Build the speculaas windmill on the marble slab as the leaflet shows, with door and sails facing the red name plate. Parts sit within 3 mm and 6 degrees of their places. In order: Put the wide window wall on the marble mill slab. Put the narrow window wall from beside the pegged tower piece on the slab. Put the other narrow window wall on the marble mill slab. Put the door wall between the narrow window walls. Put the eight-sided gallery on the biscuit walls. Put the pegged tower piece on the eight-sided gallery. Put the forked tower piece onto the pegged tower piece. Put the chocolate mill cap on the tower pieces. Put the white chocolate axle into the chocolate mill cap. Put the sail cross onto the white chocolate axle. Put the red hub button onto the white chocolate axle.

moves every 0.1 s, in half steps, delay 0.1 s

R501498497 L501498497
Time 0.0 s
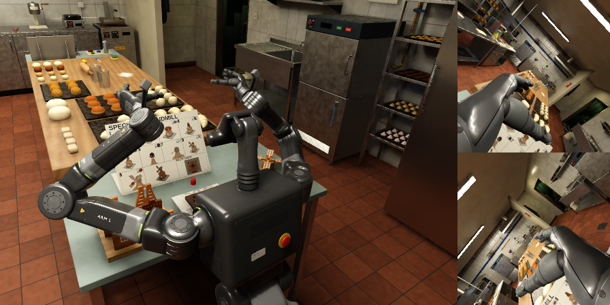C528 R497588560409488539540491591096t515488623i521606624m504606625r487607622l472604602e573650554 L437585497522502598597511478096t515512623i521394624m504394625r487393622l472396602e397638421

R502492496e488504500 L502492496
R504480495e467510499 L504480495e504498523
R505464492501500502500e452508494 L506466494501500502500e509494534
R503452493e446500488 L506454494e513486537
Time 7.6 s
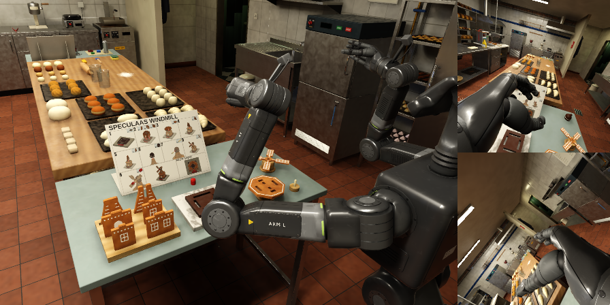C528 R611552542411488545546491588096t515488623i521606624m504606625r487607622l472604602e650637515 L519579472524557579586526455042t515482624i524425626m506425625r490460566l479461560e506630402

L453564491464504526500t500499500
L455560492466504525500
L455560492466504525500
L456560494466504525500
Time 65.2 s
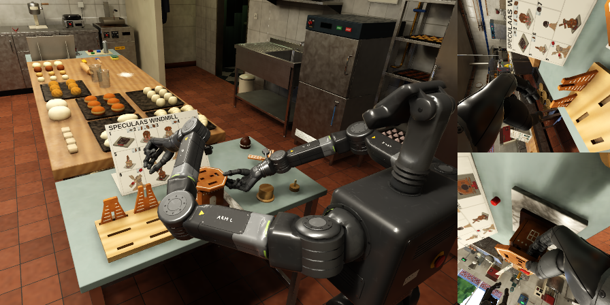C528 R506672507404481481481598500005t515535625i523555625m507554625r490543556l478541551e627622502 L442647479442573464553501415023t515472624i523434626m507434626r490460566l479461559e480631400

R503508498
R502510499
R502512499
R502512499
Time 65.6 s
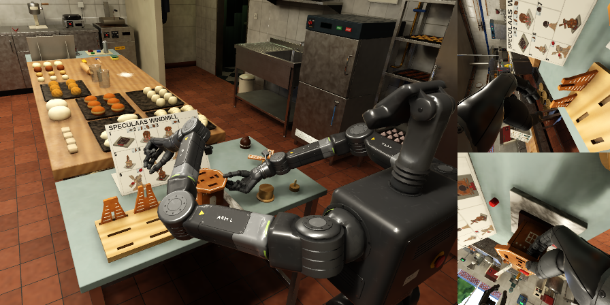C528 R506674507404481481481598500005t515535625i523555625m507554625r490543556l478541551e627623501 L442647479442573464553501415023t515472624i523434626m507434626r490460566l479461559e480631400

hold
hold
hold
R503488498
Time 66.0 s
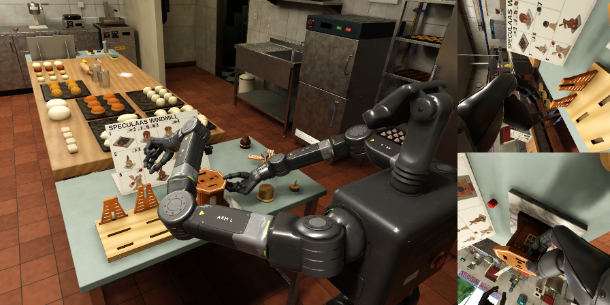C528 R506675507404481481481598500005t514535625i523555625m507554625r490543556l478541551e626625501 L442647479442573464553501415023t515472624i523434626m507434626r490460566l479461559e480631400

R503480498
R502480499
hold
hold
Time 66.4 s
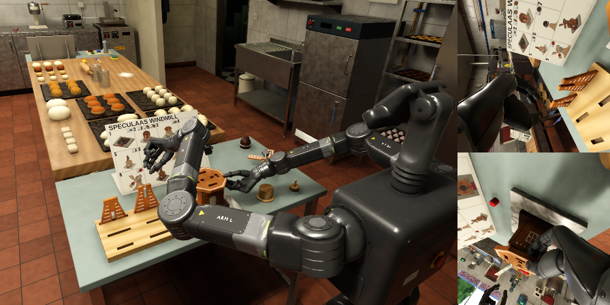C528 R506673507404481481481598500005t514535625i523555625m507555625r490543556l478541551e627623501 L442647479442573464553501415023t515472624i523434626m507434626r490460566l479461559e480631400

hold
R503492498498502497500
R503492498497504490500
R503496498
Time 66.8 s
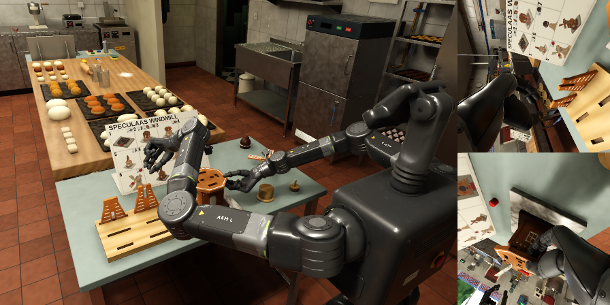C528 R506673507403483482483599499005t514535625i523555625m507555625r490543556l478541551e626622501 L442647479442573464553501415023t515472624i523434626m507434626r490460566l479461559e480631400

R504508500498502497500
R504514500
R503514501
R502506499
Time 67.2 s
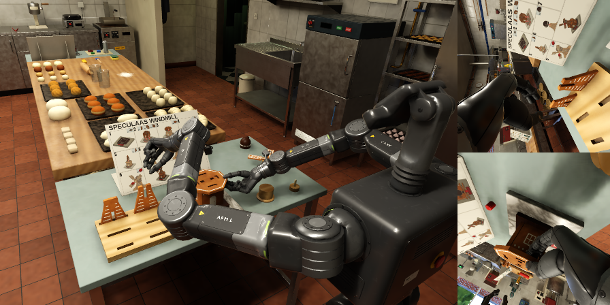C528 R507675507402486483486599498005t514535625i523555625m507555625r490543556l478541551e625619501 L442647479442573464553501415023t515472624i523434626m507434626r490460566l479461559e480631400

hold
hold
hold
hold
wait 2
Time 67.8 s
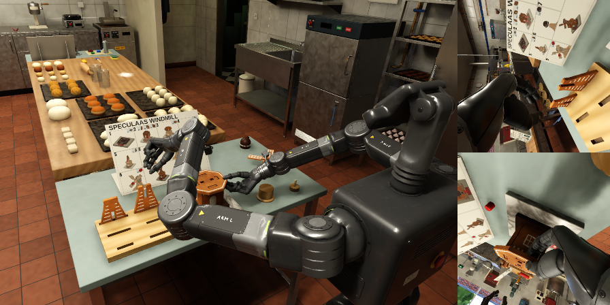C528 R507675507402486483486599498005t514535625i523555625m507554625r490543556l478541551e625621501 L442647479442573464553501415023t515472624i523434626m507434626r490460566l479461559e480631400

R503500498i500496498m499490495
hold
hold
hold
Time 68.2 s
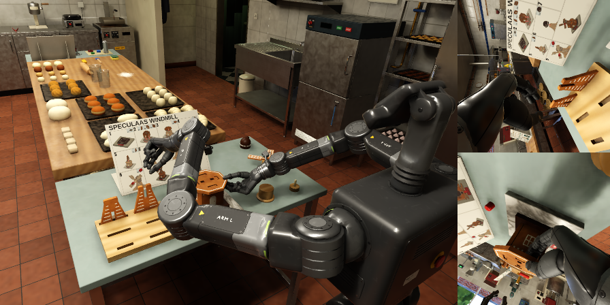C528 R507676507402485483486599498005t515535625i524555625m508554625r490543556l478541551e625621501 L442647479442573464553501415023t515472624i523434626m507434626r490460566l479461559e480631400

R502498499503500498500
R503498501504500495500
hold
hold
hold
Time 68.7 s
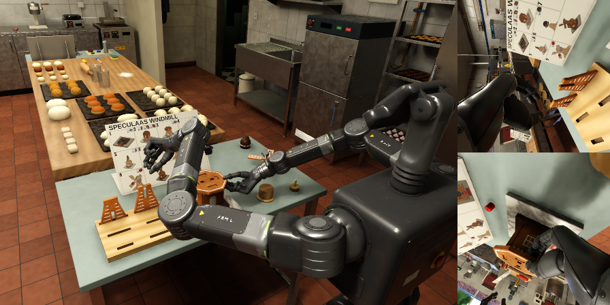C528 R507675507402488483488599500005t515534625i524555625m507554625r490543556l478541551e624619501 L442647479442573464553501415023t515472624i523434626m507434626r490460566l479461559e480631400

R503500498500502500500t500510497i500498500m499495498
R503500498500506500500t500501500i500500501m500499500
Rt500499500i500501500m500501500
Rt500499500i500502500m500502500
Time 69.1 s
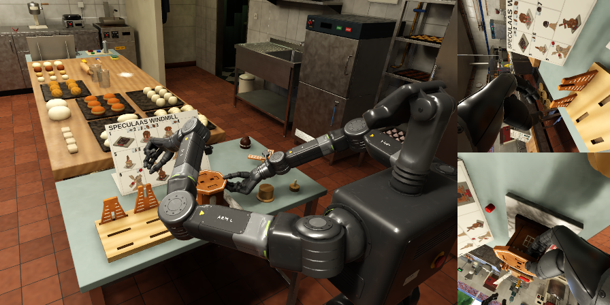C528 R507676507402488485488599500007t515532625i524555625m507554625r490543556l478541551e624618501 L442647479442573464553501415023t515472624i523434626m507434626r490460566l479461559e480631400

Rt500499499i500503499m500503499
Rt500499499i500504500m500504500
Rt500495499i500508500m500510500r500499502l500500502
Rr500498506l500499503
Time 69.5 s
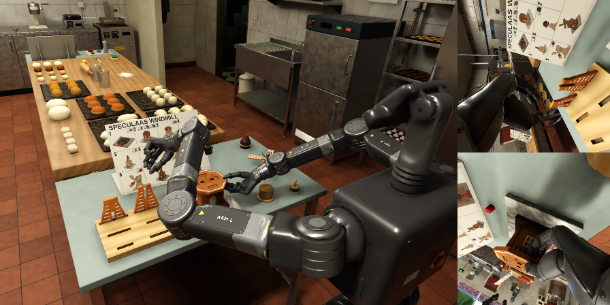C528 R507676507402488486488599500013t515530625i524558625m507558624r490543556l478541551e624619501 L442647479442573464553501415023t515472624i523434626m507434626r490460566l479461559e480631400

Rt500497500m499506501r500499505l501498506 L504498502t500503501i500498500m500497500
R504496500t500501500r500499503 L506504517t500508501i500492500m500492500
R509496499i500501501r500500502l500500503 L509514534t500508500i500492500m500492500
R524496504500496500500r500500502l500500502 L508532551
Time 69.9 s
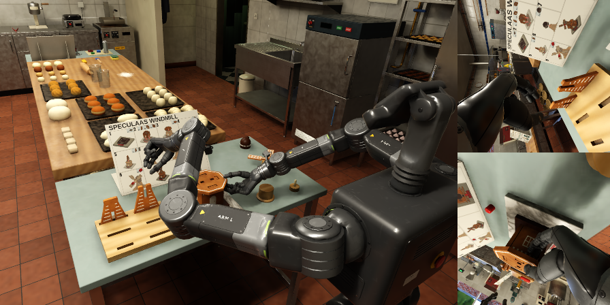C528 R507676507402488486488599500023t515527625i524564625m507565625r490541562l479539557e624619501 L442647481442573464553501415032t515476625i523430626m507430626r490460566l479461559e480631401

R543494509500494500500r500500502l500500502 L504552561
R565494515r500500502 L500564558
R579492518r500500502 L498568548500502500500
R590480530r500500502l500500501 L494558529
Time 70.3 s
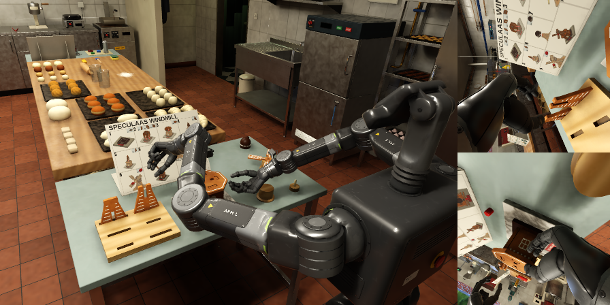C528 R514675508402488483488599500022t515528624i524565626m506565626r490541564l478539558e631618503 L442657492442573464553500415039t515480624i523426626m507426626r490460566l479461559e487633411

R597464544 L491546512
R592446556r500499501e576458503 L494526501
R582436563e564450499
R576430564e554448493
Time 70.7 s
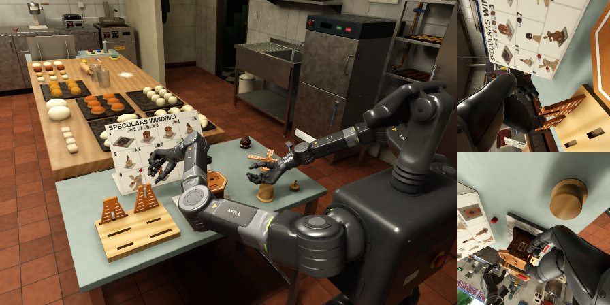C528 R534668518402488483488599500022t515528624i524565626m506565626r490540566l478539559e648612504 L441666496442573464553500415039t515480624i523426626m507426626r490460566l479461559e490636414

R577430561
R587434555
R594442548e577482484
R594450539e579500483
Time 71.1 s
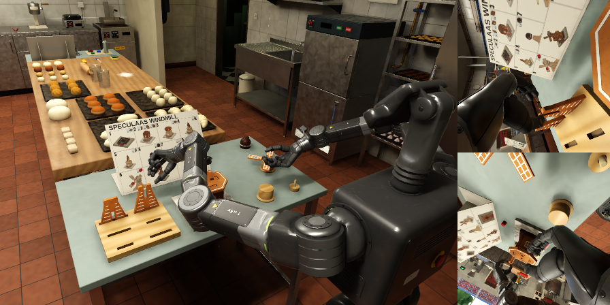C528 R550655530402488483488599500022t515528624i524565626m506565626r490540566l478539559e660603502 L440666496442573465552500415039t515480624i523426626m507426626r490460566l479461559e490636414

R584458536e567504483
R563464527e548508487
R540474520e528508492 L499498498
R521486511e514508496
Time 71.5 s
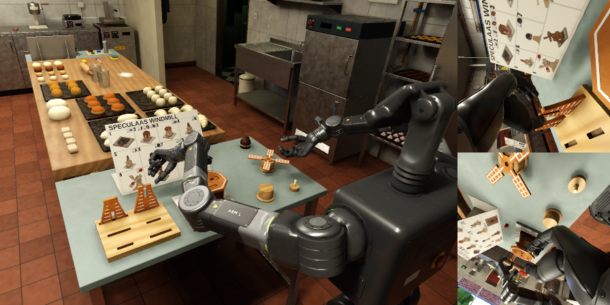C528 R564648536402488483488599500022t515528624i524565626m506565626r490540566l478539559e673602499 L441666496442573465552500415039t515480624i523426626m507426626r490460566l479461559e490636414

Re503508501
hold
hold
hold
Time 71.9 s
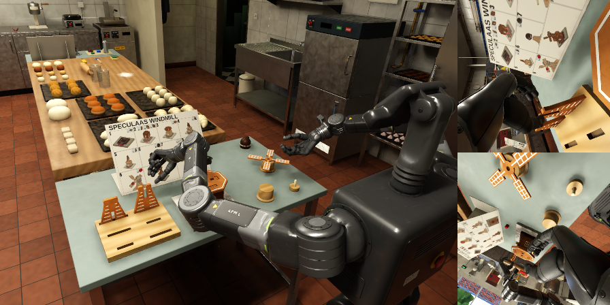C528 R566647538402488483488599500022t515528624i524565626m506565626r490540566l478539559e676604498 L441666496442573465552500415039t515480624i523426626m507426626r490460566l479461559e490636414

hold
hold
R497496495 L498498497
L497498495
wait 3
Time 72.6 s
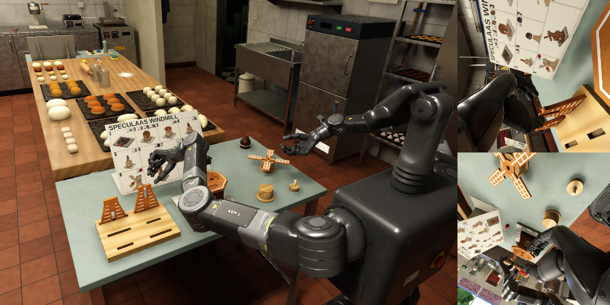C528 R566647537402488483488599500022t515528624i524565626m506565626r490540566l478539559e676604498 L440666495442573465552500415039t515480624i523426626m507426626r490460566l479461559e490636414

L494518494t500497500i500504500m500504500
L487538489498500501500t500495500i500506500m500506500
L481552484t500495500
L482550485t500495500i500506500m500506500
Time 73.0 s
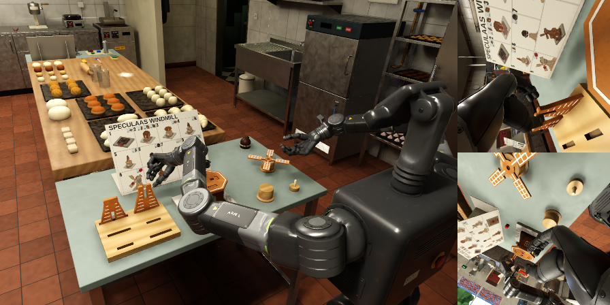C528 R566647537402488483488599500022t515528624i524565626m506565626r490540566l478539559e676604498 L439671495442573464552500415032t515477624i523430626m507430626r490460566l479461559e490638413

L486538488t500496500i500506500m500506500
L489528490t500496500i500506500m500506500
L494514494t500496500i500506500m500506500
Lt500496500i500506500m500506500
